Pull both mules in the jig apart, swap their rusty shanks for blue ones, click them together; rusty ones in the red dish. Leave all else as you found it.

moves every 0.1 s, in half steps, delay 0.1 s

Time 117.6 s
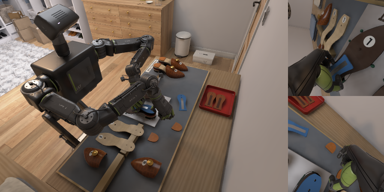C544 R511673385478597511587524456037t515511613i515583614m506544574r490540566l479539559e439632345 L487681408553583485542489590020t517478607i517430607m506456567r490459560l479459554e493632507

L498496500500500498500
Lt500490497i501509497m500500498r500499498l500500499
hold
L498500498t501489496i502510496m500499498l501499498
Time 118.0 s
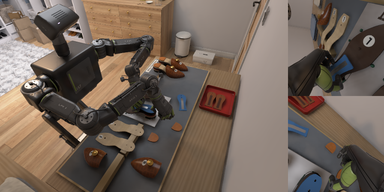C544 R511673385478597511587524456037t515511613i515583614m506544574r490540566l479539559e439632345 L487681408554583485542489590020t517478607i517430607m506456565r490457558l478459553e493632507

L498504498502496498500
L498508498504494498500
L498510498t501490497i501507498m500500499r500500499l500500499
L498512498t500495499i500504500
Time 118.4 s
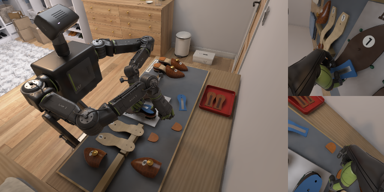C544 R511673385478597511587524456037t515511613i515583614m506544574r490540566l479539559e439632345 L487682408555583488539487591006t518468604i519440603m506455564r490457557l479458551e493633506

Lt500496500i500503501m500500499
Lt500496500i500503501
Lt501496500i501505501
L498498498t501495499i501506500
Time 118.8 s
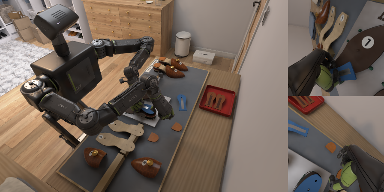C544 R511673385478597511587524456037t515511613i515583614m506544574r490540566l479539559e439632345 L486683407555583488539487591000t518463603i519443604m506455563r490457556l478458551e493634505

Lt501495499i501506500
L500498500t500495499i500505499
Lt500495499i500505499
hold
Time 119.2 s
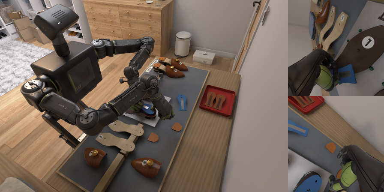C544 R511673385478597511587524456037t515511613i515583614m506544574r490540566l479539559e439632345 L486683407555583488539487591000t518459603i520448604m506455563r490457556l478458551e493634505

Lt501495498i501505499
L500490498t500499500i500501500m500500501r500500501l500500501
L500478498t499509504i498489502m500502504r500500503l501501503
L498478504504508504500t498520503i497478503m500501509r500503506l501502507
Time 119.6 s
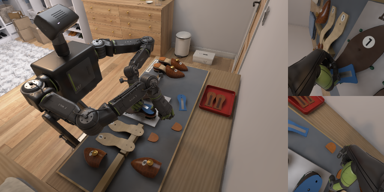C544 R511673385478597511587524456037t515511613i515583614m506544574r490540566l479539559e439632345 L487681407555583488539487591000t518461605i519446606m506456564r490457557l478459552e494632505

L498486510510518507500t498521503i497477502m500501509r500502505l500502504
L501490514515524511500t498515501r500501503
L501492516519526515500t499507499m500500503r500500502l500500502
L501494514519526515500t499503499r500500502
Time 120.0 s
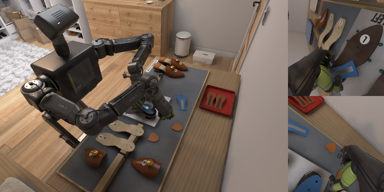C544 R511673385478597511587524456037t515511613i515583614m506544574r490540566l479539559e439632345 L487679410546588488554482582027t516482607i516423608m506457573r490459563l478461556e493627507

L499496512515524513500t500501499r500500502
L498496508510516509500r500500502l500500502
L498498502504508504500r500500502
hold
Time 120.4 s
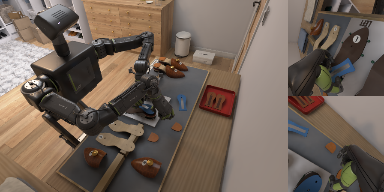C544 R511673385478597511587524456037t515511613i515583614m506544574r490540566l479539559e439632345 L487679412538592490566481573028t516483607i516423608m506457574r490460565l478461559e494626506

hold
Ll501500500
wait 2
L502508500496504504500
L504516502492508508500
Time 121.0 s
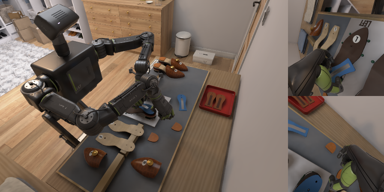C544 R511673385478597511587524456037t515511613i515583614m506544574r490540566l479539559e439632345 L487679412537592488567482572028t516483607i516423608m506457574r490460566l479461559e493627507

L506518502494506508500
L504514498
hold
hold
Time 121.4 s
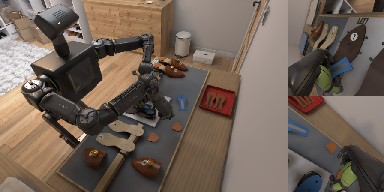C544 R511673385478597511587524456037t515511613i515583614m506544574r490540566l479539559e439632345 L488683412533593485569487571028t516483607i516423608m506457574r490460566l479461559e493629508

hold
hold
Lt501495500i500505500
hold
Li501505500
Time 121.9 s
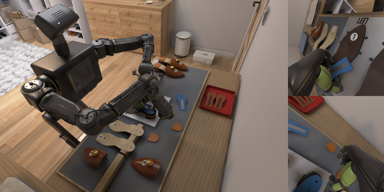C544 R511673385478597511587524456037t515511613i515583614m506544574r490540566l479539559e439632345 L488683412533593485569487571024t516480607i516425608m506457574r490460566l479461559e493629508

Lt500502500i500501500
Lt500499499i501503499r500500499
Lt500498499i500504498m500500498r500500498l500500498
Lt500497499m500500497r500500497
Lt500496499i500504499m500500497r500500497l500500497
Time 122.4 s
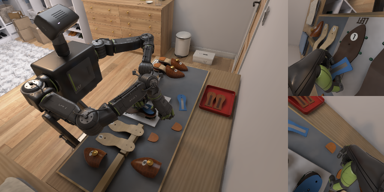C544 R511673385478597511587524456037t515511613i515583614m506544574r490540566l479539559e439632345 L488683412533593485569487571022t516480606i517428607m506457573r490460565l479461558e493629508

Lm500500497
Lr500499498
Li501505499l500499499
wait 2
L496500498498496500500
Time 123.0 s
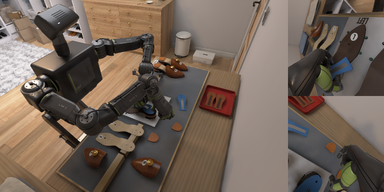C544 R511673385478597511587524456037t515511613i515583614m506544574r490540566l479539559e439632345 L488683412533593485569487571022t516479606i517428607m506457569r490459561l479460555e493629508

L494500496496492502500
L492500494494488504500
L492500492494482504500
L492498490492480504500
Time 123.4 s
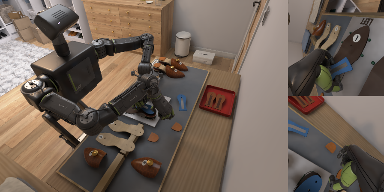C544 R511673385478597511587524456037t515511613i515583614m506544574r490540566l479539559e439632345 L487683411532593484563491577022t516479606i517428607m506457569r490459561l479460555e492630509

L492498490490478504500
L492498490490478504500
L492498490492480504500t501496499m500499499r499500499l500500499
L494498492494486504500t501495499i501506499m500499498r499500498
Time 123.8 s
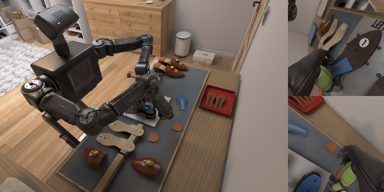C544 R511673385478597511587524456037t515511613i515583614m506544574r490540566l479539559e439632345 L486683409532593483550499587022t516479606i517428608m506456569r490459561l478460555e492632511

L494498494496490504500t501494499i501507498m500500497l500500498
Lt500493498i501508497m500500497r500499498
L498496498498498500500
Lt501491497i501509497m500499498r500499498l501499498
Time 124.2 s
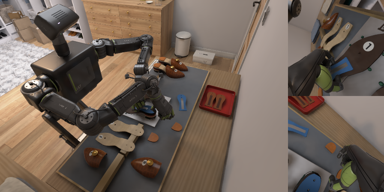C544 R511673385478597511587524456037t515511613i515583614m506544574r490540566l479539559e439632345 L485683408530594483546501589022t517479607i517429608m506456566r490458559l478460553e491632511

L498498500
hold
L498498500502500502500i501510496m500500498r500499498l500500499
L498498500504500504500
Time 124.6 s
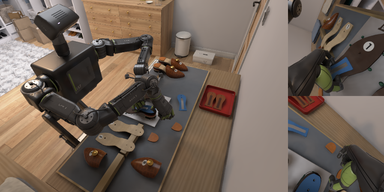C544 R511673385478597511587524456037t515511613i515583614m506544574r490540566l479539559e439632345 L485683408530594483546502589022t517479607i517428608m506455564r490458557l479459552e491632511

L498498498504500504500e504492496
L498500498504500504500e504494496
L498500500504500504500e504494494
L498500500504500504500
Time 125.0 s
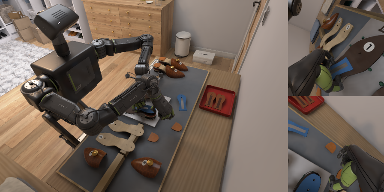C544 R511673385478597511587524456037t515511613i515583614m506544574r490540566l479539559e439632345 L485683408527595485546501589022t517479607i517428608m506455563r490457556l478459551e492631510

L500500500502498504500
hold
L498500500500500500500
hold
Lt500493498i501508498
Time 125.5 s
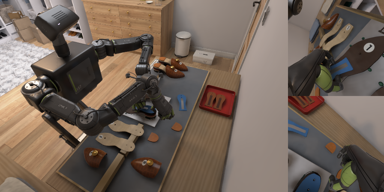C544 R511673385478597511587524456037t515511613i515583614m506544574r490540566l479539559e439633345 L485683408525596487546500589022t517479607i517428608m506455563r490457556l478459551e492631509

Lt500498499i500503499
Lt500501500i500499500
Lt499504500i500497500
Lt500504500i500496500
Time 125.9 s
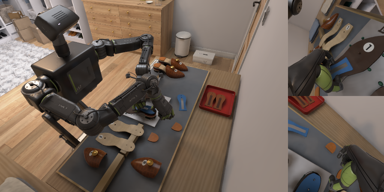C544 R511673385478597511587524456037t515511613i515583614m506544574r490540566l479539559e439633345 L485683408525596487546500589024t516480607i517428608m506455563r490457556l478459551e492631509

Lt500502500m500501503r500501502l500501502
Lm500501506r500503504l500501503
Lr500502506l501503504
Lm500500506r500501503l501501505
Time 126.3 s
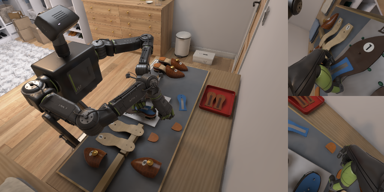C544 R511673385478597511587524456037t515511613i515583614m506544574r490540566l479539559e439633345 L485683408525596487546500589027t516482607i517424608m506456567r490459559l478460553e492631509

Lm500500506r500500502
Lr500500502l500499503
Lm500500503l500500502
Lr500500502
